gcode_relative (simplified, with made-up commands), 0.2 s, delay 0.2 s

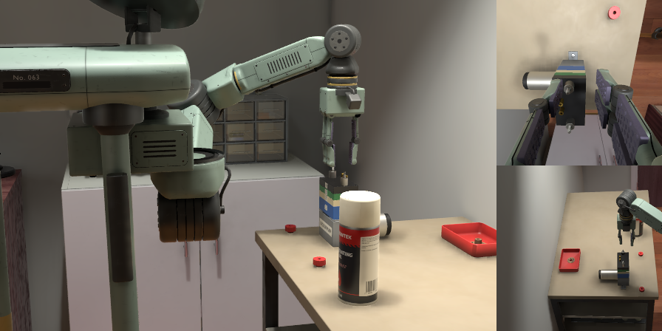R 579 183 208, 0 0 -100, -100 -1 0, 40. Base. Camera 93 -1206 486, 20 96 -20, 98 -20 -1

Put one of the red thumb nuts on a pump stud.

G91 G1 X-26.6 Y-35.5 Z-6.9
